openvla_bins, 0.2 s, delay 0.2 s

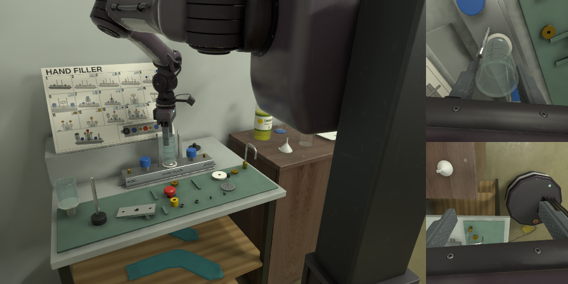R 427 -228 991, -1 93 38, 54 32 -77, 110. L -163 -10 1034, -1 92 39, -5 39 -92, 49. Camera 531, 1 -92 -39

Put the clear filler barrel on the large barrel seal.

128 128 128 128 128 128 255 128 132 129 128 128 128 101
